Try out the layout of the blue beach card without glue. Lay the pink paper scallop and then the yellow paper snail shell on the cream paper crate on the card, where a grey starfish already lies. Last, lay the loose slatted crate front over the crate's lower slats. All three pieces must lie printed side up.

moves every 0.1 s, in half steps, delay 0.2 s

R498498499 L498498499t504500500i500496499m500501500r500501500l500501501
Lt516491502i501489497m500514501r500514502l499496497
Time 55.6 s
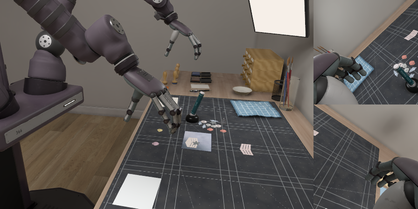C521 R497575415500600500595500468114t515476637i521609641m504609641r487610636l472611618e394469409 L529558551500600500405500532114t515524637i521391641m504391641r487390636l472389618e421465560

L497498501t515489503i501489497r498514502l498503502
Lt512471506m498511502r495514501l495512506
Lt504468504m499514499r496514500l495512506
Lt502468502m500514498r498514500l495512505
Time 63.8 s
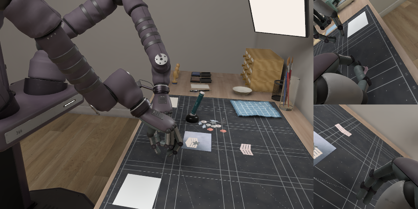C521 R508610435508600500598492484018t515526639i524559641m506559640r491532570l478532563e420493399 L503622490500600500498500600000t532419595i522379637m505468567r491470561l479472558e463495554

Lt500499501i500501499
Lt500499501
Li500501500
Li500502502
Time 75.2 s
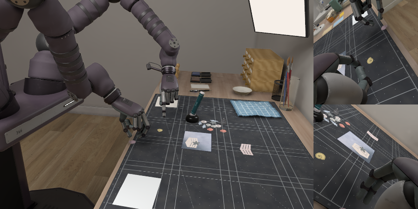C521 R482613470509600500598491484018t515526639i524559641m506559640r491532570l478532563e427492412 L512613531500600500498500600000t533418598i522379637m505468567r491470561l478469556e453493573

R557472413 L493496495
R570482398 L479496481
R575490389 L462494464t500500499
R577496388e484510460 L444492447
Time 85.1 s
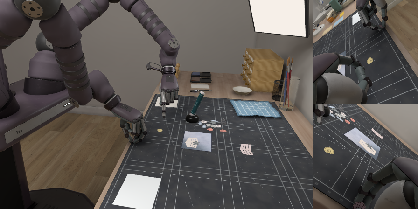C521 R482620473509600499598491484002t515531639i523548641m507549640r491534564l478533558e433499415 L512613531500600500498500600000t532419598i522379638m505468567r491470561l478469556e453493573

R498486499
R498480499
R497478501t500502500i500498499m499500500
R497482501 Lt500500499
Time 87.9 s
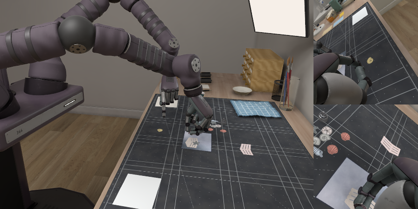C521 R535613478466594508592535482000t515534639i523546641m506548640r491534563l478534557e448523438 L512613531500600500498500600000t532418598i522379638m505468567r491470561l478469556e453493573

R498498499
hold
R498500499 Lt500500499
R507506497
R513516495
R518526495
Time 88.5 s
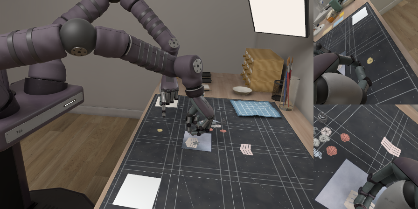C521 R536613478466594508592535482000t514534639i523546641m506548640r491534563l478534557e448525438 L512613531500600500498500600000t532418598i522379638m505468567r491470561l478469556e453493573

R515530496
R509526497
R502518497
hold
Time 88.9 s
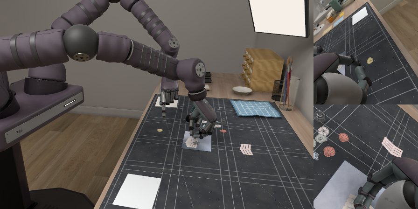C521 R539617478466594508592535482000t514534639i523546641m506548640r491534563l478534557e449530441 L512613531500600500498500600000t532418597i522379638m505468567r491470561l478469556e453493573

Lt500500499
hold
hold
R498494499t501502500m500499500 Lt500501500
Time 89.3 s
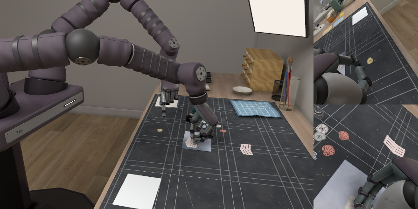C521 R539619477466594508592535482000t514534639i523546641m506548640r491534563l478534557e449531441 L512613531500600500498500600000t532418597i522379638m505468567r491470561l478469556e453493573

R498492499t500501500i500499500
Rt500499500i500501500m500501500 Lt500501500
R497492501t500497500i500504500m500503500 Lt500500499
Rt500495500i500506500m500506500
Rt500483500i500515499m500517500r500499503l500499503
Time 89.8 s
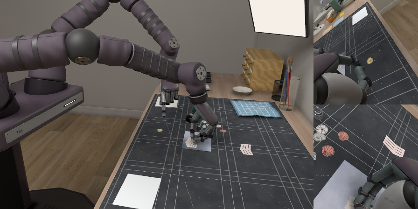C521 R539619477466594508592535482000t514533639i523547641m506548640r491534563l478534557e449531441 L512613531500600500498500600000t532419596i522379638m505468567r491470561l478469556e453493573

R497494498t500486500i500516500r500499505l500498504 Lt500500499
Ri500513500r500499505l500498505
Rr500500504
Rt501500500r500500502
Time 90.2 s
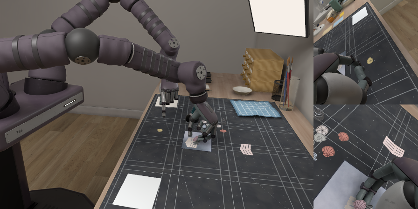C521 R539618478467594508592534482030t514519639i523563640m506564640r491533567l478532560e449530441 L512613531500600500498500600000t532419595i522379638m505468567r491470561l478469556e453493573

Rt501500500 Lt500500499
Rm500501500
Rr500500501
hold
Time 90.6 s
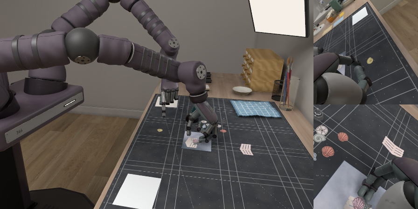C521 R539618477466594508592535482033t515518639i523566641m506566640r491533569l478531562e449530441 L512613531500600500498500600000t532419594i522379638m505468567r491470561l478469556e453493573

Lt500500503
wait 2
R489474495499500494500t500505500i500495500m500490500e491470477 Lt500500502
R479450485497500486500e484430455
R460436470496498478500i500495500m500496500e468390433
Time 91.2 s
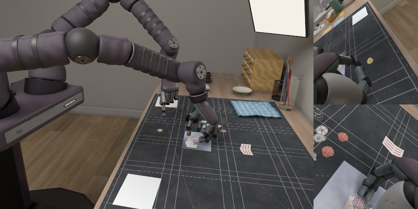C521 R539618477467594508592534482034t515518639i523566641m506566640r491533570l478531562e449530441 L512613531500600500498500600000t532419597i522379638m505468567r491470561l478469556e453493573

R441438455495498472500t500504500i500495500m500498500e451368426
R421450439494498469500e436360427
R405462426494498467500t500503500e424362431
R394476421495496465500t500501500e420376440
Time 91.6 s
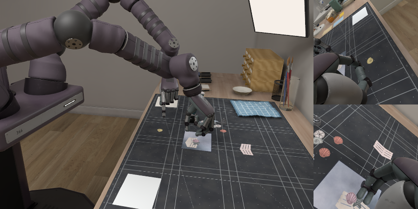C521 R534609473478597505596522482021t515523639i523559641m506559640r491533570l478531562e442510430 L512613531500600500498500600000t532419598i522379638m505468567r491470561l478469556e453493573

R391492421495496468500t500507499i500496499m500497499r500500498l500501499 Lt500500499
R396506429498496472500t500502500i500498500m500499500r500500499l500500501
R410520441498496474500t500507499i500496499m500496499r500500497l500501498
R429524454499496480500t500498501i500502501m500501501r500500501l500500501 Lt500500499
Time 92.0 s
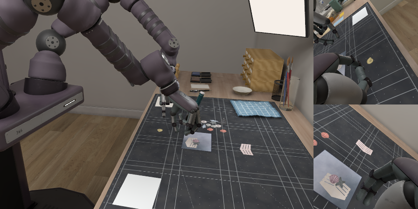C521 R521605460498600501599502483013t515528639i523556640m506556640r491533569l478532562e430493419 L512613531500600500498500600000t532419598i522379638m505468567r491470561l478469556e453493573

R455518474
Lt500500499
hold
Lt500500499
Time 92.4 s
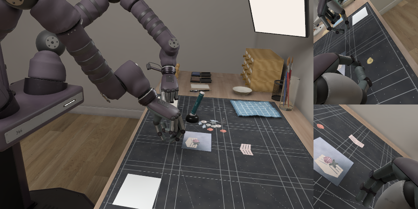C521 R511609453508600500599492485014t515528640i523557641m506556640r491533570l478532562e427494409 L512613531500600500498500600000t532419597i522379638m505468567r491470561l478469556e453493573

hold
Lt500500499
L496500492
L491506477t500500499
L485512458
L479520442t500500499
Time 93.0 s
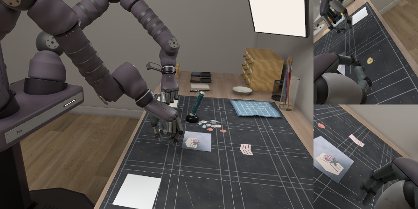C521 R510609453508600500599492485015t515527640i523557641m506556641r491533570l478532563e427494409 L512613530500600500498500600000t532419595i522379638m505468567r491470561l478469556e453493573

L477528438
L478534444
R498498499 L483536457t501500502
L489528473t501499503
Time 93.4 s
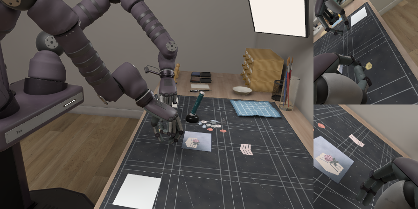C521 R510609453508600500599492485015t515527640i523557641m506556641r491533570l478532563e427494409 L509617522500600500498500600000t532419594i522379638m505468567r491470561l478469556e456494570

L495520487
L496512495t500499502
hold
Lt500500501
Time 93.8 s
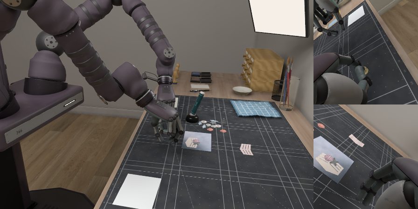C521 R510609453508600500599492485015t515527640i523557641m506556641r491533570l478532563e427494409 L508621518500600500498500600000t533418597i522379638m505468567r491470561l478469556e458496569

Li499501499
L498500499i499500499
hold
hold
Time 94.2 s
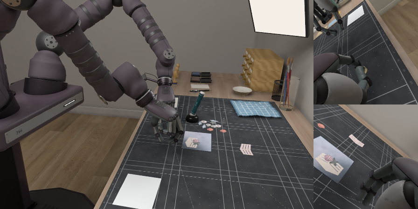C521 R510609453508600500599492485015t515527640i523557641m506556641r491533570l478532563e427494409 L508622518500600500498500600000t533418598i522379637m505468567r491470561l478469556e458497569

Li500501501
hold
L494498501i501502502
L482500502i501503502
L465500505i502503502
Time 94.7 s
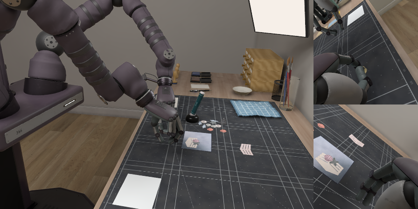C521 R510609453508600500599492485015t515527640i523557641m506556641r491533570l478532563e427494409 L508622518500600499498501600000t533418598i522379637m505468567r491470561l478469556e458497570

L447500507t500500499i502504501
L434500508
L427502511i501502499
L424502511i500501499
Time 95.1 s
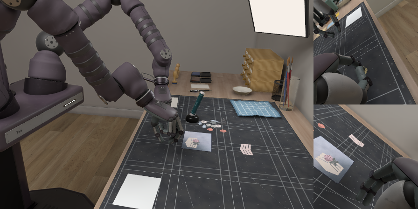C521 R510609453508600500599492485015t515527640i523557641m506556641r491533570l478532563e427494409 L501622518500600499498501600000t533418598i523380638m505468567r491470561l478469556e455495571

L430500510i499500499
L438500509i498499500
L458498505t500500499i498501501
Li498504503
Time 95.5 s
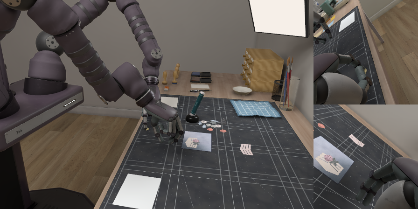C521 R510609453508600500599492485015t515527640i523557641m506556641r491533570l478532563e427494409 L491622520500600499498501600000t533418597i522379636m505468567r491470561l478469556e451491574

Li500505503
L496500499i501505503
Li504504502
Li505502501
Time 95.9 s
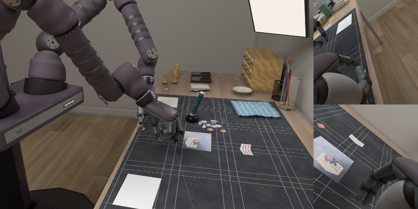C521 R510609453508600500599492485015t515527640i523557641m506556641r491533570l478532563e427494409 L488622521500600499498501600000t533418596i520381638m505468567r491470561l478469556e449490574

L496502499i506501500
L492502502t500500499i504500499
L489500502i501499498
L489498502i497498498
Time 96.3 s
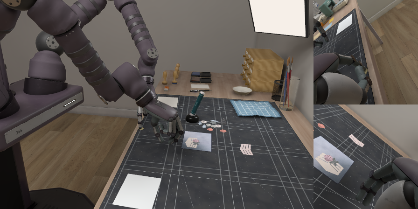C521 R510609453508600500599492485015t515527640i523557641m506556641r491533570l478532563e427494409 L488622521500600499498501600000t533418596i526380638m505468567r491470561l478469556e449491575

L489498502i493498499
L490496500i492499500
Lt500501500i497501501
Li501501501
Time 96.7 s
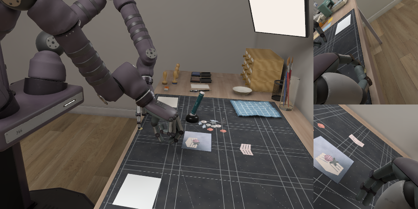C521 R510609453508600500599492485015t515527640i523557641m506556641r491533570l478532563e427494409 L486622521500600500498500600000t532418595i520378636m505468567r491470561l478469556e449490575

Lt500501499i503501501
L498496499
hold
Li502501500
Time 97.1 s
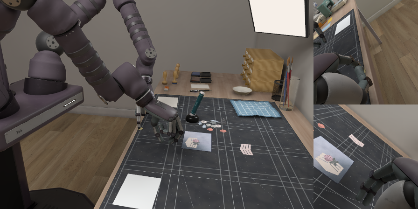C521 R510609453508600500599492485015t515527640i523557641m506556641r491533570l478532563e427494409 L486622521500600500498500600000t532419595i521379637m505468567r491470561l478469556e449490575

L498496499t500499502i501501500
L497494501t500499503
L499490502
L504470512t500500502i500499500e484480492
R496498502 L512450528t500500501
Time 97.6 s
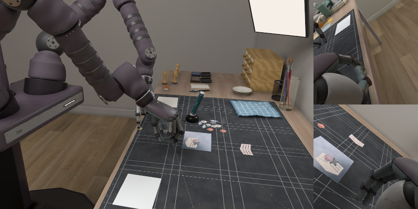C521 R510609453508600500599492485015t515527640i523557641m506556641r491533570l478532563e427494409 L486621521500600500498500600000t532418597i522380637m505468567r491470561l478469556e448489574

R490498522 L525438556
R482500548 L537436581
R473500576 L548444603
R466502596e521500551 L553454611
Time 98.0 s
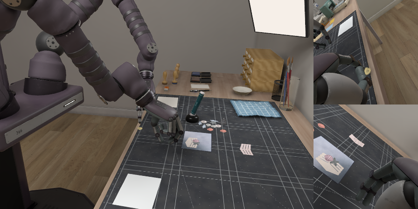C521 R510609454508600500599492485015t515527640i523557641m506556641r491533570l478532563e427494410 L488614526500600500498500600000t533418598i522379637m505468567r491470561l478469556e443484574

R459504610e525500563 L551466607
R453506618e525502570 L543476593
R448506619e525504573 L528484562
R442508620e524508575 L514492533t500500499
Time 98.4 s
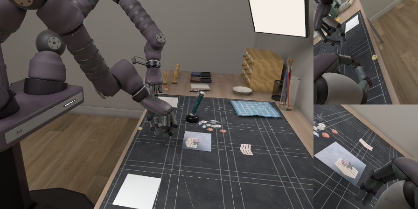C521 R505609469508600500599492485015t515527640i523557641m506556641r491533570l478532563e431494419 L497607543500600499498501600000t533418598i522379637m505468567r491470561l478469556e440484578

R438510613e521508572
R436514601
R435516581 Lt500500499
R437516561 L498496499
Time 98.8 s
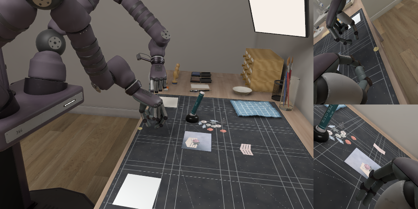C521 R496611488508600500599492485015t515527640i523557641m506556641r491533570l478532563e434495430 L500606549500600500498500600000t533419597i522379637m505468567r491470561l478469556e440485578

R452512535
Lt500500499
hold
hold
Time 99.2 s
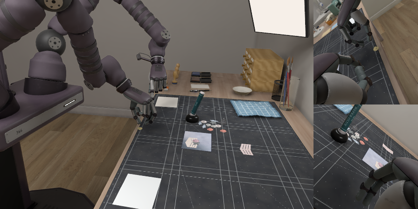C521 R487614497508600500599492485015t515527640i523557641m506556641r491533570l478532563e435496435 L500606549500600500498500600000t532419597i522379637m505468567r491470561l478469556e440485578

Lt500500499
hold
R499500502m500501500
R499506509 Lt500500499
R498516518499500497500
R495524521
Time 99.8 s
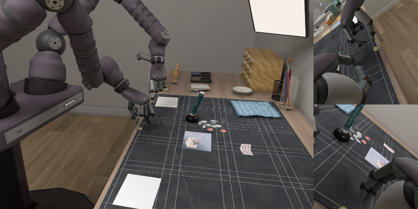C521 R487614498508600500599492485015t515527640i523557641m506557641r491533570l478532563e436496436 L500606549500600500498500600000t532419595i522379637m505468567r491470561l478469556e440485578

R495530518497500498500
R498526511
R498522506 Lt500500502
R499516502 Lt500500503
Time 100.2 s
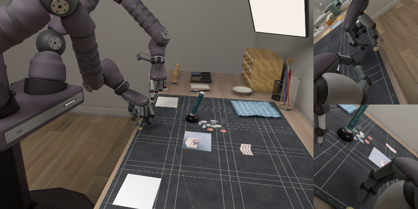C521 R486618501509600499598491485015t515527640i523557641m506557641r491533570l478532563e438500440 L500606549500600500498500600000t532419594i522379637m505468567r491470561l478469556e440485578

R497512501
hold
Lt500499501
hold
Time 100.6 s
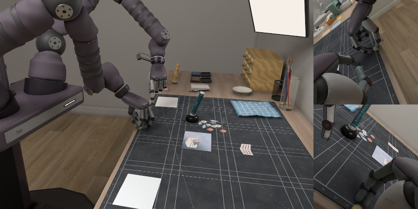C521 R486621502509600499598491485015t515527640i523557641m506557641r491533570l478532563e439502440 L500606549500600500498500600000t532419597i522379637m505468567r491470561l478469556e440485578

hold
R497500498t500506500i500494500m500495500
R494500498
Rm500495500
R493502500t500506500i500493500m500495500
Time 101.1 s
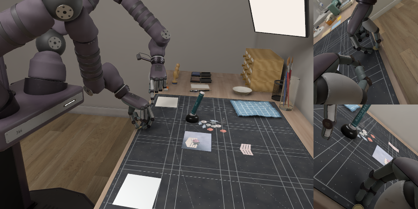C521 R487621502509600499598491485011t515529640i524555641m506555641r491533570l478532563e439502440 L500606549500600500498500600000t532418598i522379637m505468567r491470561l478469556e440485578

Rt500506500m500495500
Rt500501499i500494499m500494499
Rt500504498i500498498m500498498
Rt500506498i499498498m500497498r500500497l500500498
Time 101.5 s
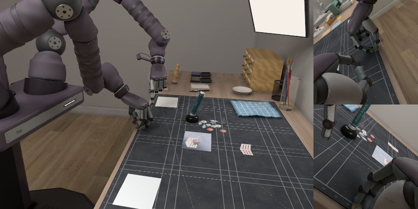C521 R486620502510600499598490485002t515533641i524548642m506551642r491533570l478532563e439502440 L500606549500600500498500600000t532418598i522379637m505468567r491470561l478469556e440485578

R496502499r500500496l500500497
hold
Rr500501497l500501497
hold
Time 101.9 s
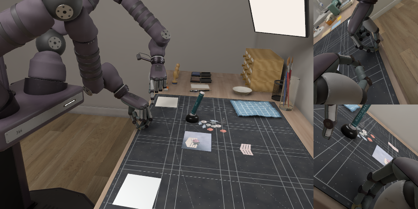C521 R486621502509600499598491485002t515533640i524549641m506551641r491533567l478532560e439502440 L500606549500600500498500600000t532418598i522379637m505468567r491470561l478469556e440485578

Lt500501499
hold
Rr500500499l500500499
R499502497t500502499i500500499m500500499r500500501l500499500
R502500497t500497499i500504499m500504499r500499503l500499503
R507500497t500494500i501507500m500506500r500499506l500499505 Lt500500499
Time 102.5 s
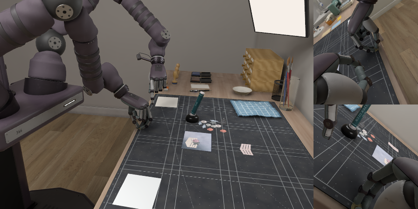C521 R486621502509600499598491485002t515533640i524549641m506551641r491534564l478533557e439502440 L500606549500600500498500600000t532419597i522379637m505468567r491470561l478469556e440485578

R509498497t500493500i501508500m500507500
R507498497t500494501i500505501m500504500
R504496498t500495500i499502500 Lt500500499
R501494498
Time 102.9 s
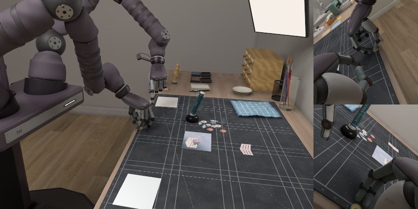C521 R487621502509600499598491485015t515528639i525557640m506558641r491533570l478532562e439502440 L500606549500600500498500600000t532419596i522379637m505468567r491470561l478469556e440485578

R501492498t500497500 Lt500500499
Rt500500501
Rt500502500 Lt500500499
R498496499
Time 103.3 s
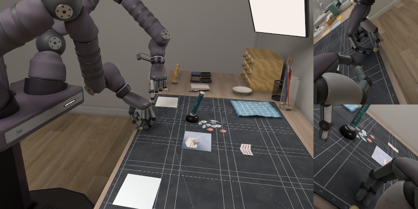C521 R488620501509600499598491485018t515524639i524557640m506558640r491533570l478532562e439501440 L500606549500600500498500600000t532419595i522379637m505468567r491470561l478469556e440485578

hold
hold
Lt500500502
R497498501 Lt500500503
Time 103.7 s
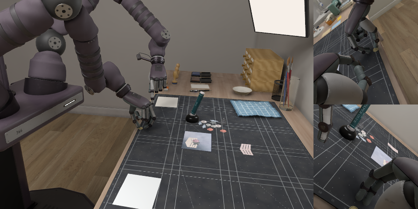C521 R488620501509600499598491485016t515526639i524557640m506558640r491533570l478532562e439501440 L500606549500600500498500600000t532419595i522379637m505468567r491470561l478469556e440485578

R492498504501500498500
R488498507501500496500 Lt500499502
R488500507
R492504504
R496508502
R498508499
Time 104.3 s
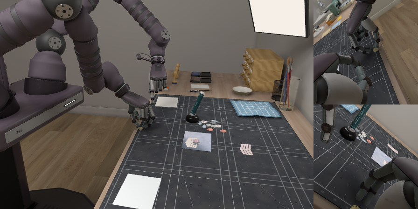C521 R487620502511599499598489485016t515526639i524557640m506558640r491533570l478532562e439502441 L500606549500600500498500600000t532418598i522379637m505468567r491470561l478469556e440485578

hold
hold
hold
hold
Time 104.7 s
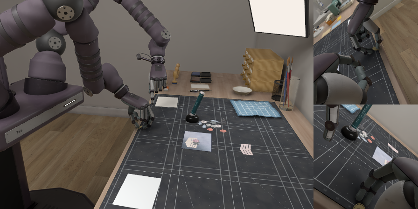C521 R487621503511599499598489485016t515526639i524557640m506558640r491533570l478532562e439502441 L500606549500600500498500600000t532418598i522379637m505468567r491470561l478469556e440485578

hold
hold
Rt500500501 Lt500500499
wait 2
R498502499
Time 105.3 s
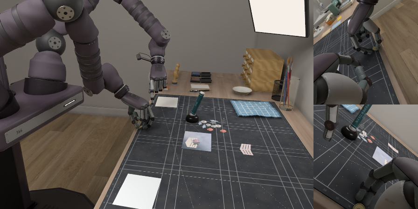C521 R487621502511599499598489485016t515527640i524557640m506558640r491533570l478532562e439502441 L500606549500600500498500600000t532418597i522379637m505468567r491470561l478469556e440485578

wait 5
Rt499500499 Lt500501499
hold
hold
hold
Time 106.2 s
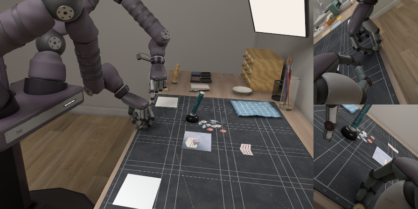C521 R487621503511599499598489485016t515527640i524557640m506558640r491533570l478532562e439502441 L500606549500600500498500600000t532418597i522379637m505468567r491470561l478469556e440485578

Lt500500499
hold
Rt500500501
Lt500500499
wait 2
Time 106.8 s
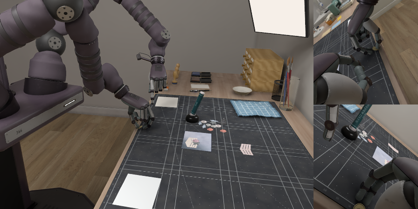C521 R487621503511599499598489485016t515526639i524557640m506558640r491533570l478532562e439502441 L500606549500600500498500600000t532419595i522379637m505468567r491470561l478469556e440485578

Lt500500499
hold
Lt500500502
Lt500499503
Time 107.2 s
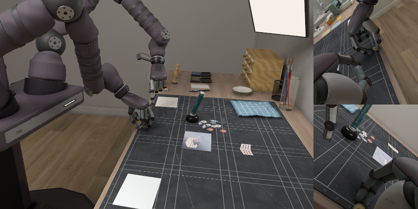C521 R487621503511599499598489485016t515527640i524557640m506558640r491533570l478532562e439502441 L500606549500600500498500600000t532419594i522379637m505468567r491470561l478469556e440485578

hold
Lt500499502
hold
hold
Lt500500501
hold
hold
Rt499500500
hold
hold
Lt500500499
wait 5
Rt500500499 Lt500500499
hold
hold
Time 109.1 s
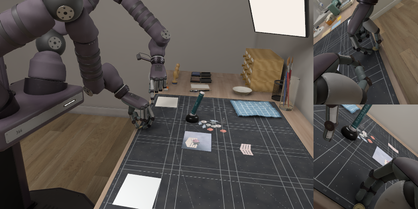C521 R487621503511599499598489485016t515527640i524557640m506558640r491533570l478532562e439502441 L500606549500600500498500600000t532418598i522379637m505468567r491470561l478469556e440485578

hold
Rt500500501
hold
hold
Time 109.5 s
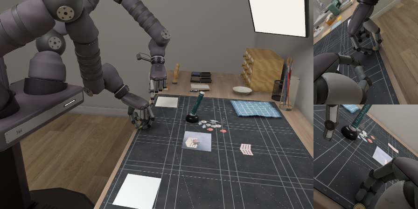C521 R487621502511599499598489485016t515526639i524557640m506558640r491533570l478532562e439502441 L500606549500600500498500600000t532418597i522379637m505468567r491470561l478469556e440485578

Lt500500499
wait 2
R498502499501500503500t499500500
R498502499500500507500
hold
